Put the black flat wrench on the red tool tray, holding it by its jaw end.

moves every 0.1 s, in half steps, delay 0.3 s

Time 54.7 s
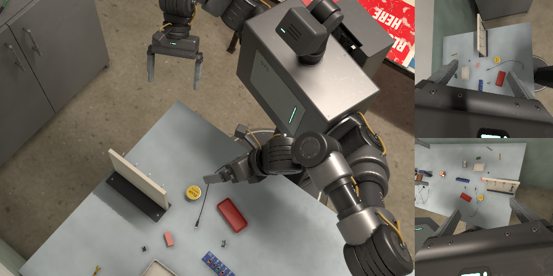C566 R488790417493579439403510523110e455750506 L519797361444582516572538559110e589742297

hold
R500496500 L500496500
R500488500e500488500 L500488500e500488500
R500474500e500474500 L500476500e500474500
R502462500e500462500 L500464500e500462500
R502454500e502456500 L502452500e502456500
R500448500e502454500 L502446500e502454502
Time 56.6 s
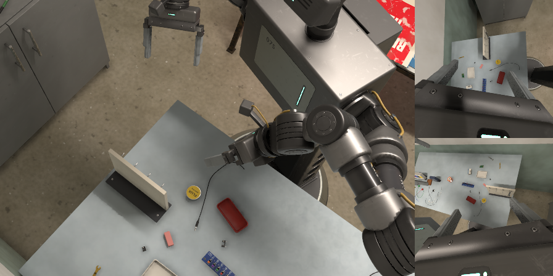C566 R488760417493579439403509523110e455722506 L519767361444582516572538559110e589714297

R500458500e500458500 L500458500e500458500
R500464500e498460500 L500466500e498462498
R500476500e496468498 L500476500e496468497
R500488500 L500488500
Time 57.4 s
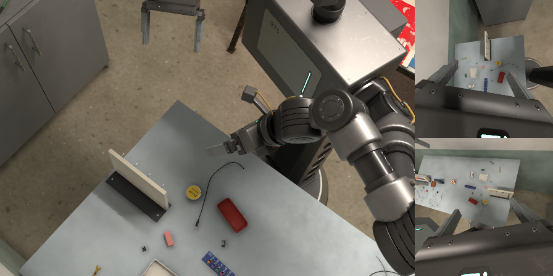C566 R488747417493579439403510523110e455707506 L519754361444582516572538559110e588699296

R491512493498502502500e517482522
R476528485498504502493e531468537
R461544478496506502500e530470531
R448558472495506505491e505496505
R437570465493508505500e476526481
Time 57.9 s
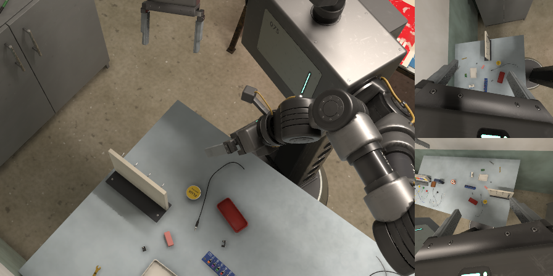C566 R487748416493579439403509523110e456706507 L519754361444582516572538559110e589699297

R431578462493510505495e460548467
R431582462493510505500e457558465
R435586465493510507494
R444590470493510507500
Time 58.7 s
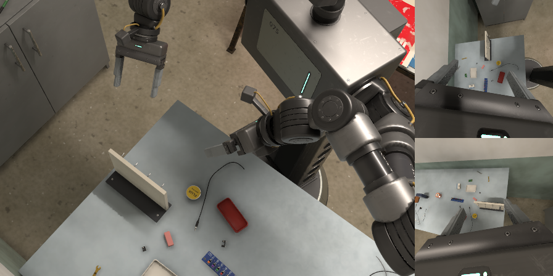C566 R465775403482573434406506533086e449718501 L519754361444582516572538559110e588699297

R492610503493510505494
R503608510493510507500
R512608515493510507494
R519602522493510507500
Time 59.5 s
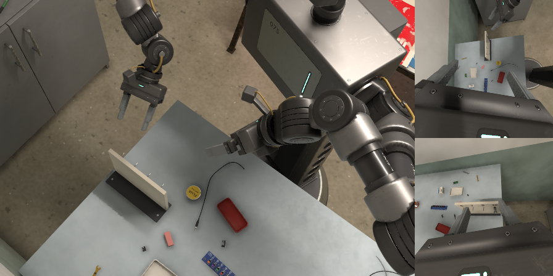C566 R459818401467565431411502545064e442761500 L519754361444582516572538559110e589699297

R501578512493508507500e592646545
R489592505493510509495e589630521
R478604499491512509500e572602499
R471606489491512507496
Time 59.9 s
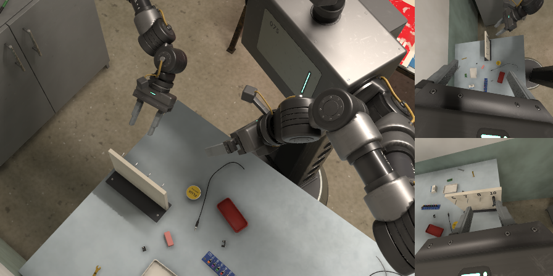C566 R463837406459560431414502552052e454790513 L519754361444582516572538559110e589699297

R470600485493510507500
R472588487495508507500
R479570490495508505500
R487548493
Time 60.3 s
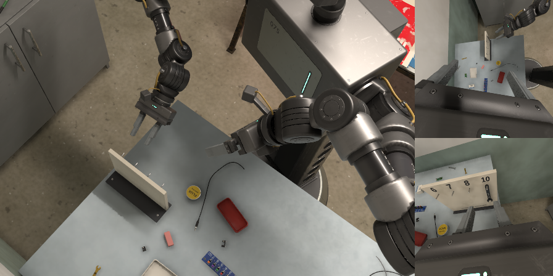C566 R460858405452554431418501558043e468811514 L519754361444582516572538559110e589699297

R494524497
R498510498
hold
hold
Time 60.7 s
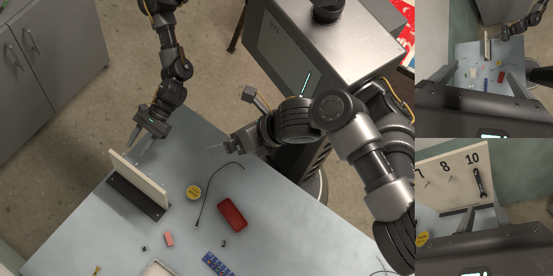C566 R455872403447550432421500562043e473819510 L519754361444582516572538559110e589699297

hold
R493506491
R483512480500502502500
R476516471
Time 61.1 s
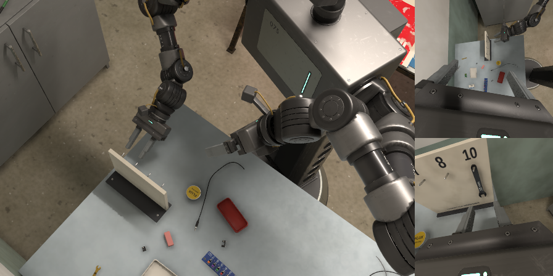C566 R454874403447550432421500562043e473819509 L519754361444582516572538559110e589699297

R474516469
R477512473
R481508478
R488504485
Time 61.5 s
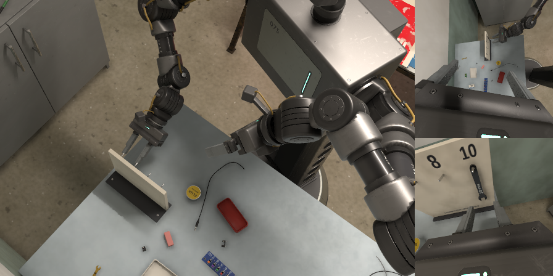C566 R451876398446550432422499562043e473821505 L519754361444582516572538559110e589699297

R491502489
R495500493
hold
hold
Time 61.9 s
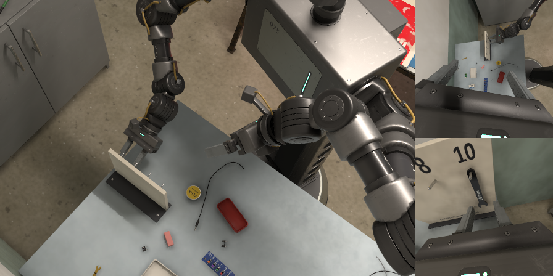C566 R447878394446550433422499563043e472821501 L519754361444582516572538559110e589699297

R500500500500500500460
R500500500500500500460
R500500500500500500460
R500500500500500500460
hold
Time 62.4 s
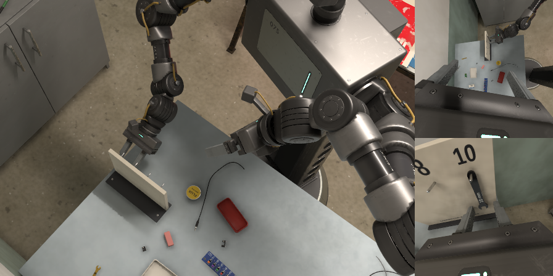C566 R447878393446550433422499563043e472821500 L519754361444582516572538559110e589699297

hold
hold
hold
R507496507
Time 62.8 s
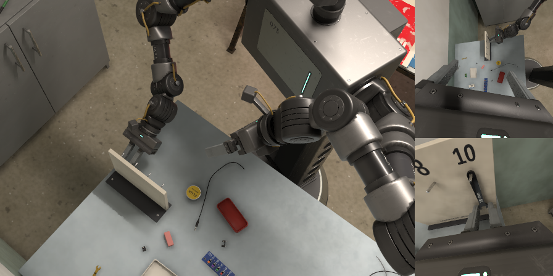C566 R447878393446550433422500563020e472821500 L519754361444582516572538559110e589699297

R514494516500498498500
R519492524
R521492528
R528492529
R537490526500500496500e507498521
R556486511501502488500e505500511
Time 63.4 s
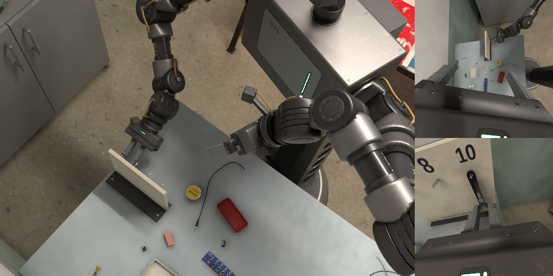C566 R449877396447550432421500562020e472820503 L519754361444582516572538559110e589699297

R573482491502502480500
R590482475505502471500
R596480464504504467500
R596478460504504467500
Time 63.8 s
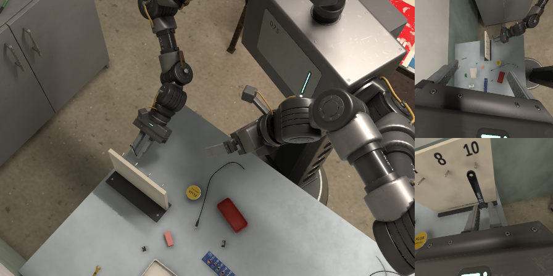C566 R457875401448552432422503562020e473820507 L519754361444582516572538559110e589699297

R596478458504504467500
R586478463504502469500
R579482468503502471500
R558486477502502480500
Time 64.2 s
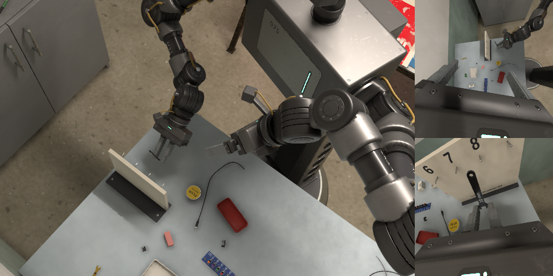C566 R477871395459565435426518564020e476824502 L519754361444582516572538559110e589699297

R539492485502502486500
R517496494
hold
R500500502
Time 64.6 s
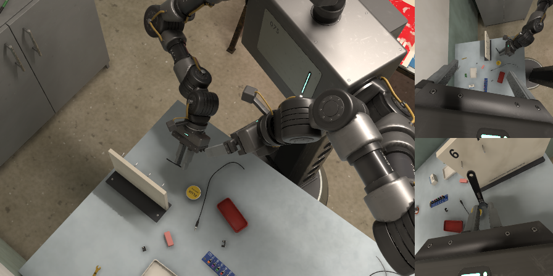C566 R493867389471573438432530567020e478827494 L519754361444582516572538559110e589699297

hold
R502500500500500498500
R507500491499504492500
R514500484498510484500
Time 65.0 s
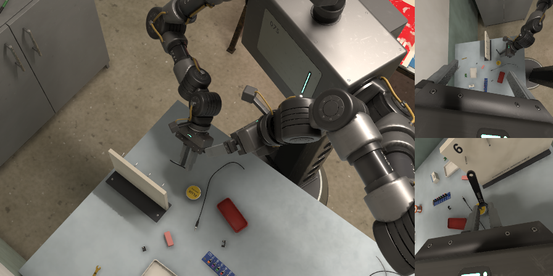C566 R495866388473574438433532567020e479828494 L519754361444582516572538559110e589699297

R525502473497518472500
R532502466495522462500e575550457
R536502461495526456500e586550441
R538504461496530454500
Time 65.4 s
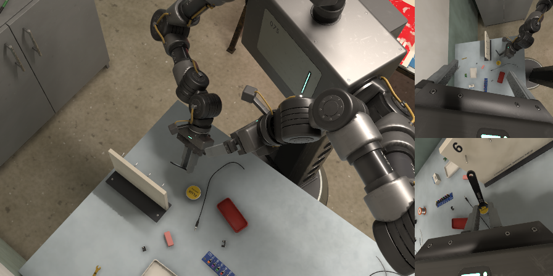C566 R496866386476575439437536569020e482831493 L519754361444582516572538559110e589699297

R542506461498532452500
R543504459500532454500
R543504459502532453500
R543502459505532455500e537500425
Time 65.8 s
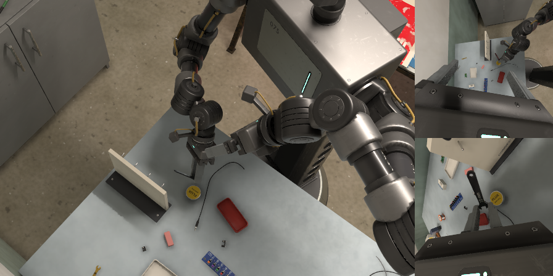C566 R503867379488578439465554577020e499840482 L519754361444582516572538559110e589699297

R545502458507532455500e510490430
R545502458509534457500e490484435
R546504460511534456500e483482440
R548504460513536456500e483478442
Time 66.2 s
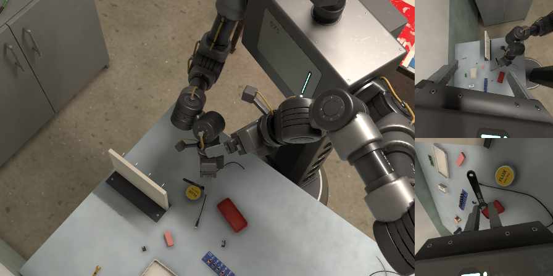C566 R514868369502582442508557582020e512843466 L519754361444582516572538559110e589699297

R548504462517536458500e485476441
R548504464520536461500e485474441
R550510464520538463500e487474445
R548518464522538463500e492476451
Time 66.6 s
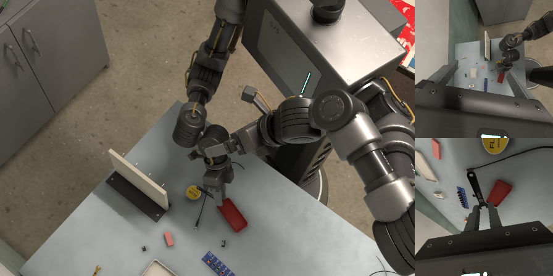C566 R524868361514584448544542579020e510839454 L519754361444582516572538559110e589699297

R541534469522534469500e493478461
R533546472521530475500e492480469
R522544481516522484500e498488480
R513532488509512491500e497492488
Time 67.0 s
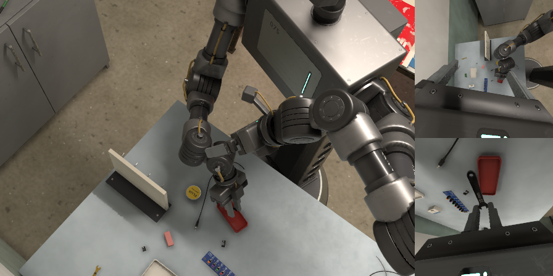C566 R534871353524586456572515568020e508834442 L519754361444582516572538559110e589699297

R503516496504506498500e489494495
R500506498e486494498
hold
hold
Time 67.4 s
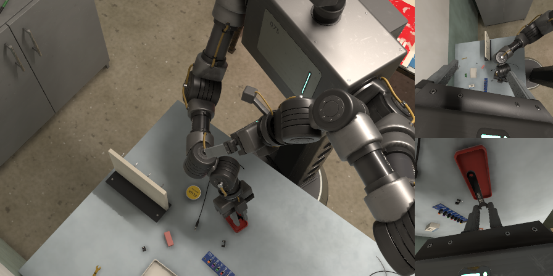C566 R538880350527588462581500558020e507831437 L519754361444582516572538559110e589699297

hold
R500502500
R500506502
R500510502
R500510502500502500500
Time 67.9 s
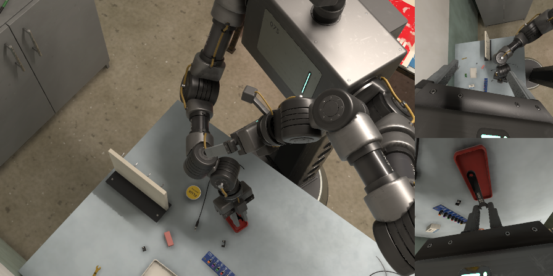C566 R538880350527588462582500558020e505830436 L519754361444582516572538559110e589699297

R500510500
R500510500
R500510500
R500510500
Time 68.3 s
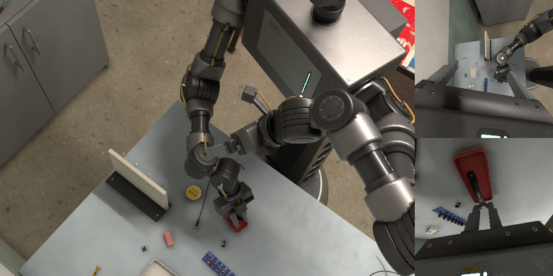C566 R538882350527588462582500557020e506830437 L519754361444582516572538559110e589699297

R500512502
R500512502
R500510500
R500510500
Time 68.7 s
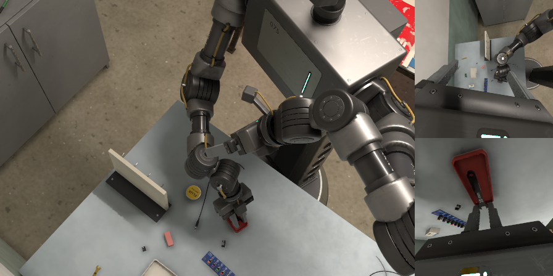C566 R538884350527588462582500557020e506831438 L519754361444582516572538559110e589699297

R500510500
R500510500
R500510502
R500510502
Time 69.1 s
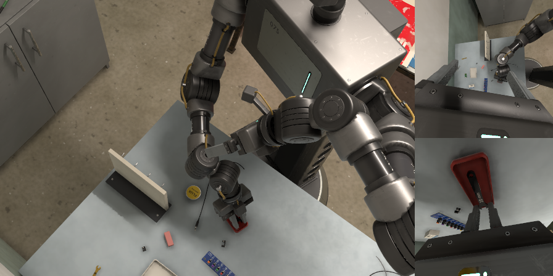C566 R538887350527588462582500557020e506831438 L519754361444582516572538559110e589699297

R500510500
R500508500
R500506500
hold
